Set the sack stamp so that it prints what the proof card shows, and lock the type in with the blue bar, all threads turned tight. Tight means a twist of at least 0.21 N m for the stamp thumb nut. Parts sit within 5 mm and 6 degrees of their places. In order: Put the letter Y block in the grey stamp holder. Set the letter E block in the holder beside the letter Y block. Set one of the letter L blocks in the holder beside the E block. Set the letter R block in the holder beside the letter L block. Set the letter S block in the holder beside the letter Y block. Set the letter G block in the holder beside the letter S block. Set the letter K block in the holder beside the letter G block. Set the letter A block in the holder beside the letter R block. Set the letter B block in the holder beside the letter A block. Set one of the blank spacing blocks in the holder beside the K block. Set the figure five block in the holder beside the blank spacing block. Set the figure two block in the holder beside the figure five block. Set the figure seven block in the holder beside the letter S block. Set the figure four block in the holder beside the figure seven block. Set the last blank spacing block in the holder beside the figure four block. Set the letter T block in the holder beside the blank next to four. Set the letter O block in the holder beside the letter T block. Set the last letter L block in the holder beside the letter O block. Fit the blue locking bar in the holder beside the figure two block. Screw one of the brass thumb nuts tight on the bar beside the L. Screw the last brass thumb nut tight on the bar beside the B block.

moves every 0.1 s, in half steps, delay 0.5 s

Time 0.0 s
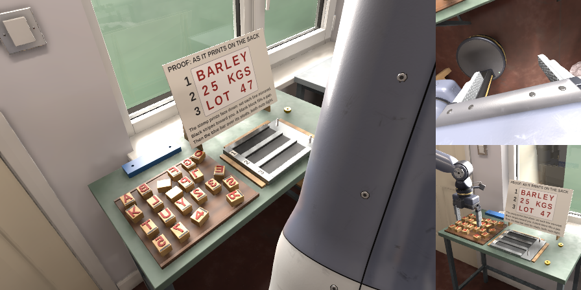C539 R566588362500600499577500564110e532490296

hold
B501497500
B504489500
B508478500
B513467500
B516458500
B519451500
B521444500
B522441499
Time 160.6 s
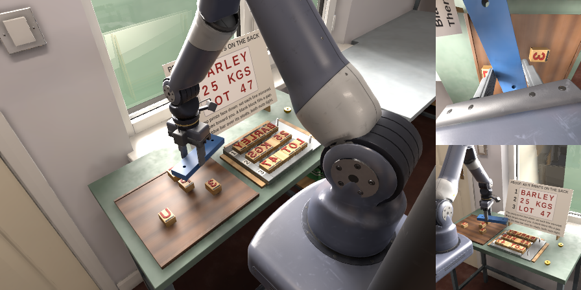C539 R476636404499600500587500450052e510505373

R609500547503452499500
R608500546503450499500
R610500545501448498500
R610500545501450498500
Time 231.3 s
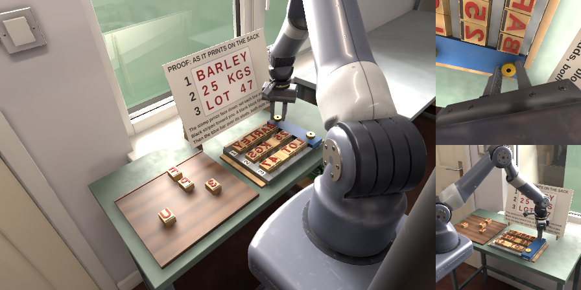C539 R543644461500600500405500532026e548522406

R501500498500602500500
R501500498500612500500
R501500498500614500500
R501500498500614500500
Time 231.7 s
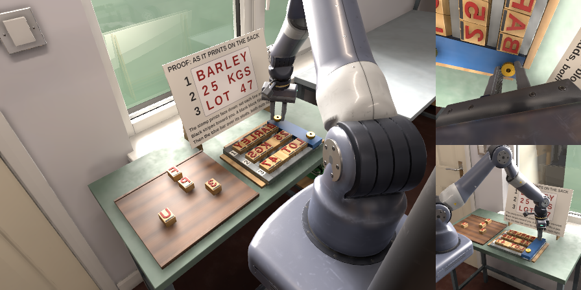C539 R543644461500600500408500539025e548522406

R501500498499612502500
R501500498499614502500
R501500498499612502500
R501500498499614502500
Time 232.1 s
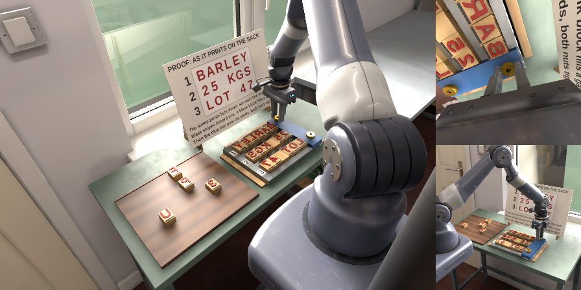C539 R543644461500600500454500589025e548522406

R501500498499614502500
R501500498499614502500
R501500498499614502500
R501500498499612502500
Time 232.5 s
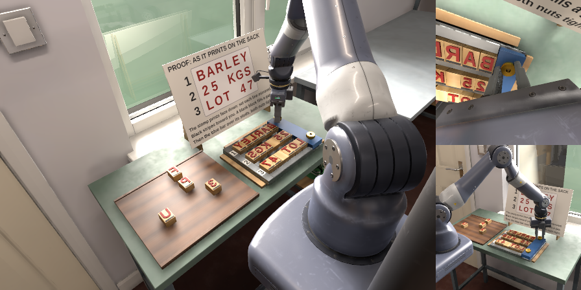C539 R543644461500600500545500589025e548522406

R501500498499612502500
R501500498501614503500
R501500498501614503500
R501500498502612501500
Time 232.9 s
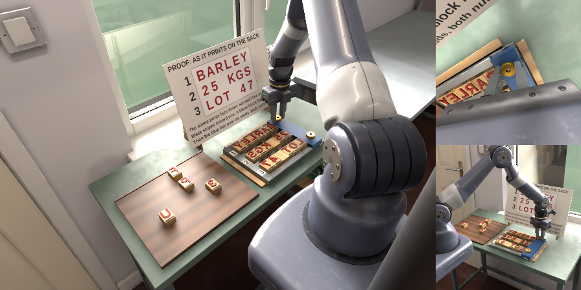C539 R543645461500600500594500535025e548522406

R501500498500614500500
R501500498500612500500
R501500498502614501500
R501500498502614501500
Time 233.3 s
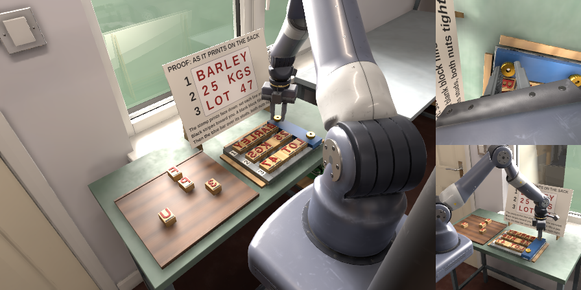C539 R543645461500600500588500453025e548522406

R501500498502612501500
R501500498502614501500
R501500498502614501500
R501500498500614500500
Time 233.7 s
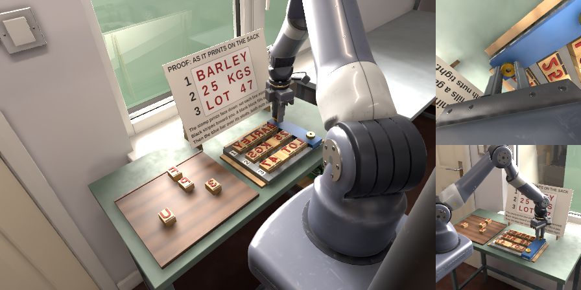C539 R543645461500600500523500403025e548522406

R501500498500590500500
R501500498500542500500
hold
hold
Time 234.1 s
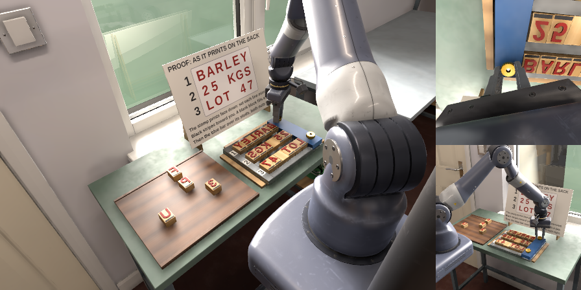C539 R543645461500600500435501424025e548522406

R501500498500500500510
hold
hold
hold
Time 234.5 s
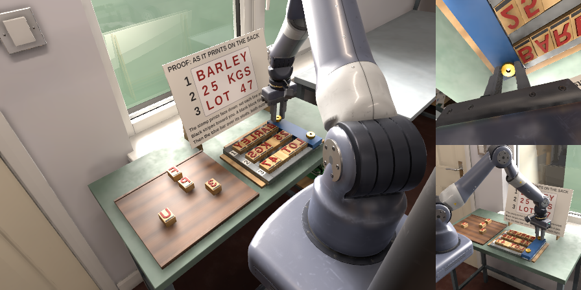C539 R543645461501600500410501456025e548522406

R500498500500492500500
R500498500500454500500
R501498498500414500500
R501498498500394500500
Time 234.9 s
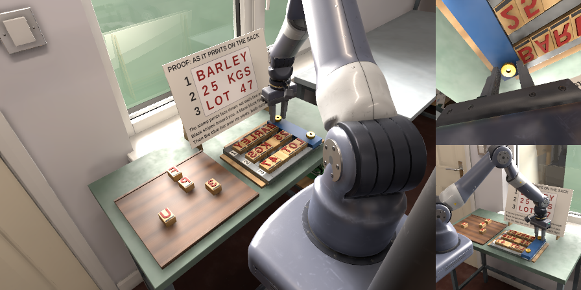C539 R543645461501600500410501457035e548522406

R501498498500388500500
R498498499500390500500
R498498499500390500500
R500498500500390500500
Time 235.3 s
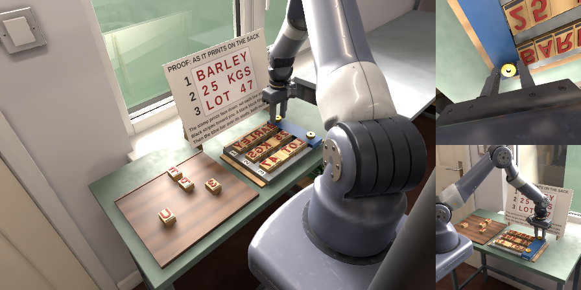C539 R543645461501600500429501430035e548522406

R501498498500388500500
R501500498500390500500
R501500498500388500500
R501498498500390500500
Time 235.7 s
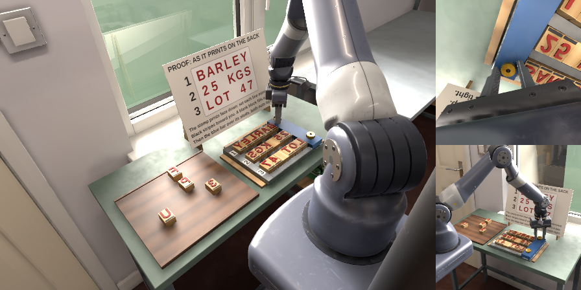C539 R543645461500600500493500400035e548522406

R501498498500390500500
R501498498500390500500
R501500498500390500500
R499500497500390500500
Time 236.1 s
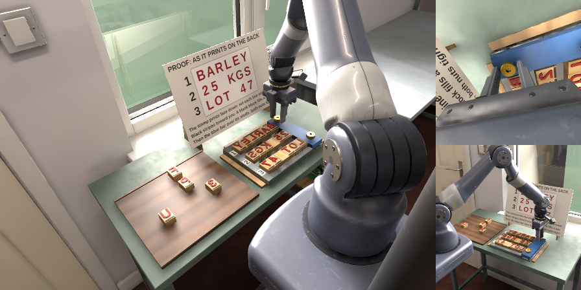C539 R543645461500600500569500427035e548522406

R499498497500388500500
R500498500501388498500
R500498500501388498500
R501500498500390500500
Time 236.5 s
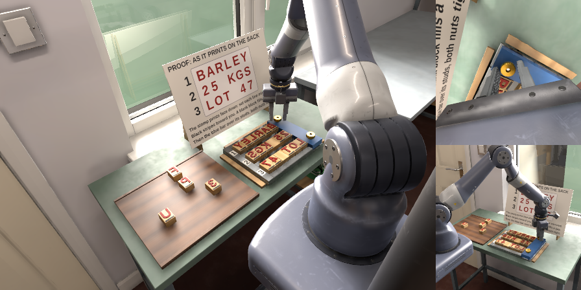C539 R543645461500600500600500501035e548522406

R501498498500390500500
R501498498500388500500
R499498497500390500500
R501500498500392500500
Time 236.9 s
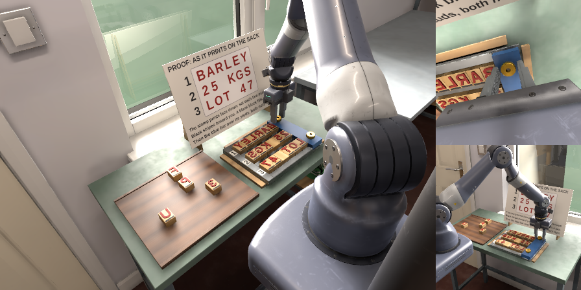C539 R543645461500600500566500575035e548522406

R501500498500390500500
R500498500503388499500
R500498500503396499500
R501498498500420500500
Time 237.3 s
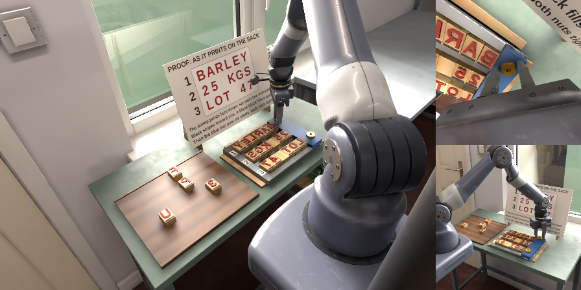C539 R543645461500600499490501599035e548522406

R501498498500452500480
R501498498500476500500
hold
hold
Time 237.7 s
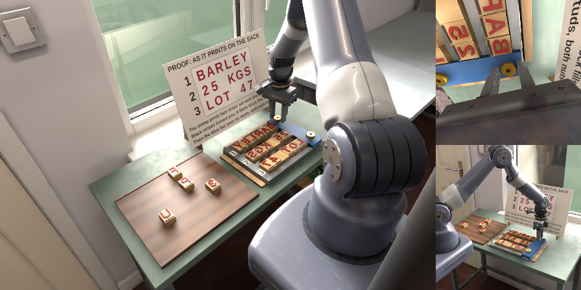C539 R543645461500600500421500561035e548522406

R501500498500510500500
R501500498500546500500
R501500498500586500500
R501500498500608500500
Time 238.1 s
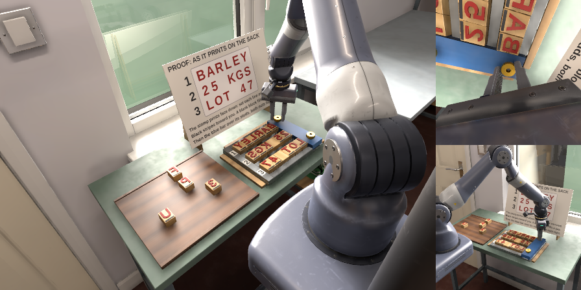C539 R543645461500600500405500532026e548522406

R501500498500608500500
R501500498500608500500
R501500498499610502500
R501500498499610502500
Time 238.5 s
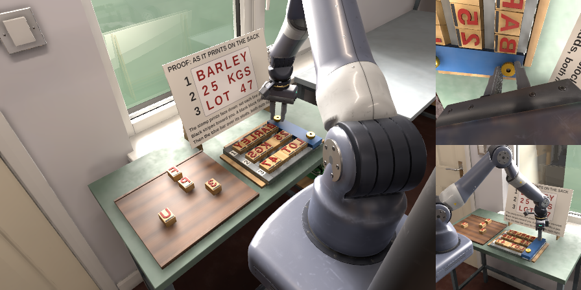C539 R543645461500600500415501553025e548522406

R501500498500610500500
R501500498500608500500
R501500498500610500500
R501500498500610500500
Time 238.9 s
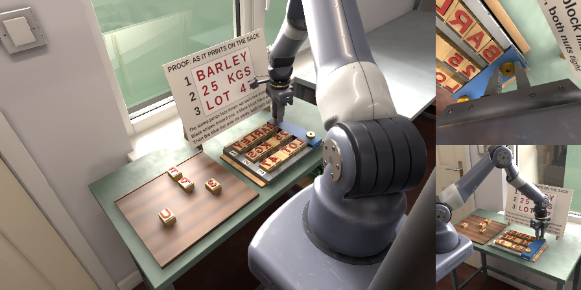C539 R543645461501600499481501598025e548522406

R501500498500608500500
R501500498500610500500
R501500498502610501500
R501500498502610501500
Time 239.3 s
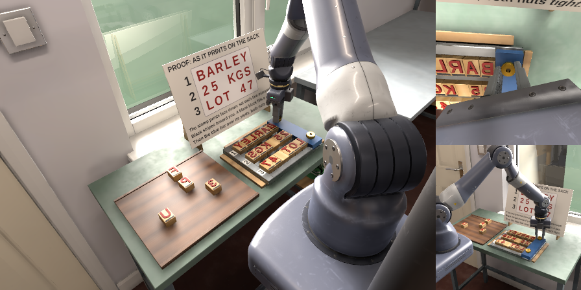C539 R543645461500600499559500581025e548522406

R501500498499610502500
R501500498499610502500
R501500498502610501500
R501500498502612501500
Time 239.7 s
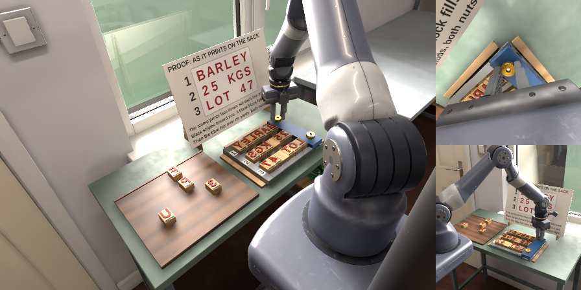C539 R543645461500600500599500512025e548522406

R501500498502608501500
R501500498502598501500
R501500498502588501500
R501500498499574502500
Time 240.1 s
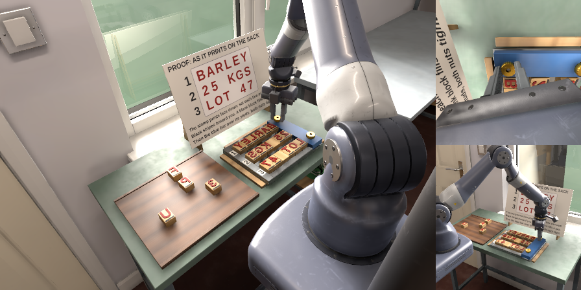C539 R543645461500600500577500436025e548522406

R501500498499564502500
R501500498500554500500
R499500497500544500500
R498498499500526500500
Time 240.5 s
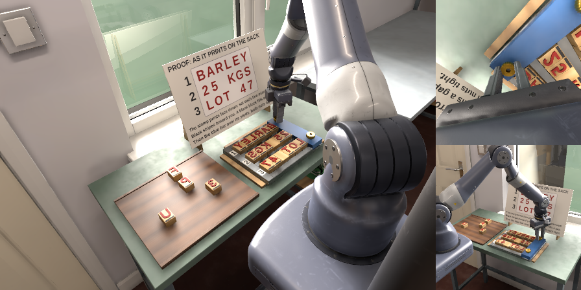C539 R543645461500600501513501401026e548522406

hold
hold
R501498498502500501513
hold
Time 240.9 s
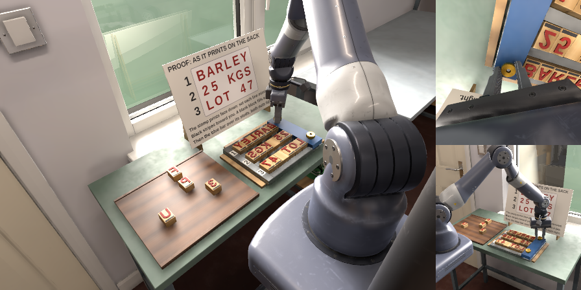C539 R544645461500600500469500405028e548522406

hold
hold
hold
hold
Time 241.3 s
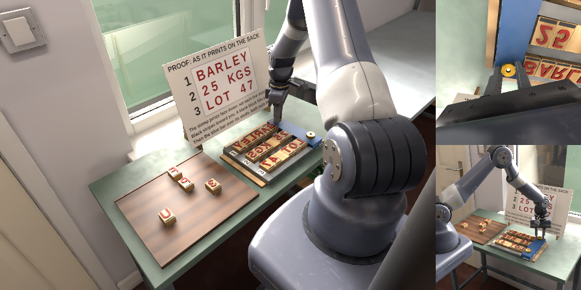C539 R543645461500600500462500408027e548522406

R499474497498500499500
R497446493499500497540
R488420477501500498540
R477410456500500500540
R466408436500500500540
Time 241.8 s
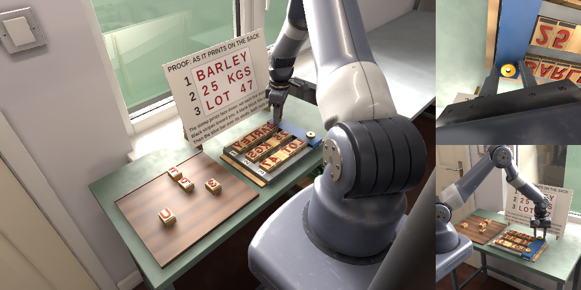C539 R543645461500600501462500408040e548522406

R461418425500500500533
R460422423
R463428429
R468442444
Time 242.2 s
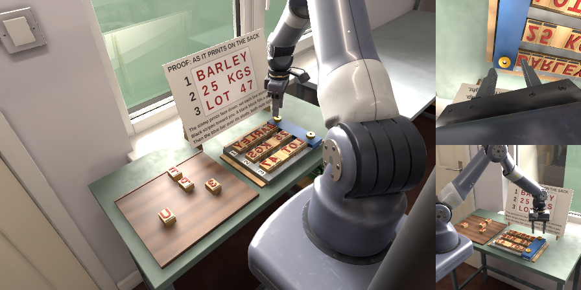C539 R542632458501600500462501408053e547515401

R480464463497500501500
R491482480
hold
hold
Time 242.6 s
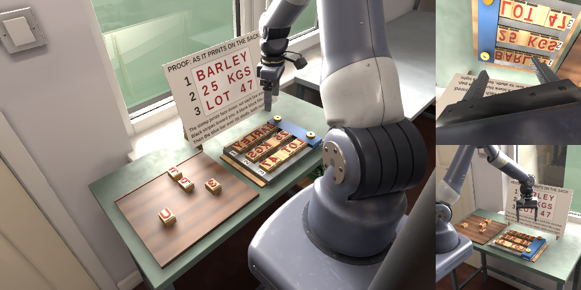C539 R533615443501600501462501408089e545500383

hold
R500498500
hold
hold
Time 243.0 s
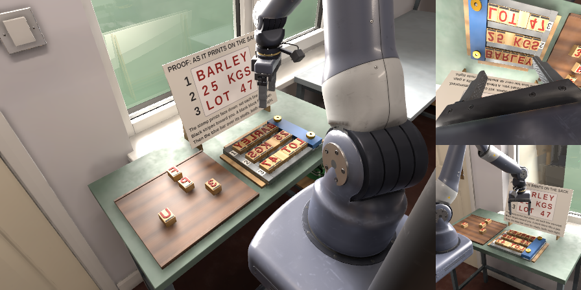C539 R530608436501600500462500408090e544494373

hold
hold
hold
hold
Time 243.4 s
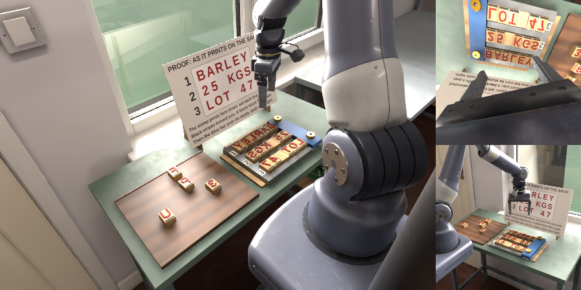C539 R530608436501600500462500408090e544494373

hold
hold
hold
hold
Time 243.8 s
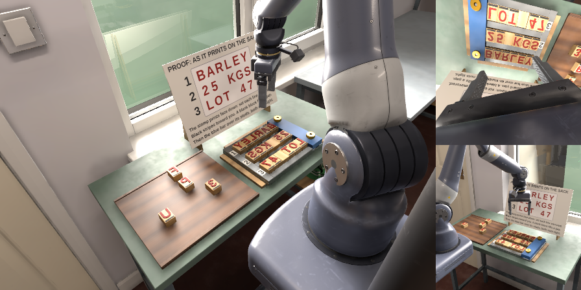C539 R530608436501600500462500408090e544494373

done
